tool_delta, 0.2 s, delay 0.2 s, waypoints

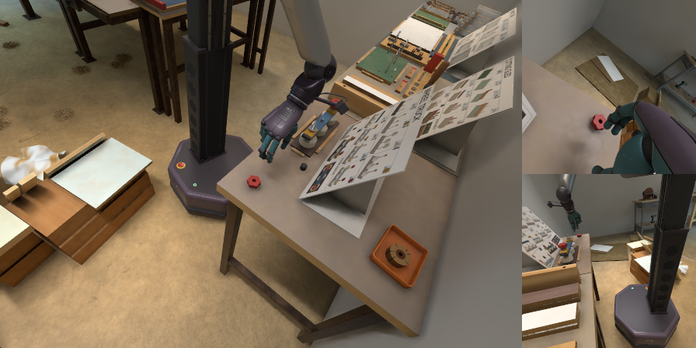R 128 502 477, 0 100 0, -68 0 -73, 53, tips 15 13 124, 24 81 125, 6 81 125, -10 40 66, -21 39 60. Base. Camera 1412, 13 78 61, 99 -17 0

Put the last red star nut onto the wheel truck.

R501571529500500393499t500499500i500500500m500500500r500500499l500500500 B500500500
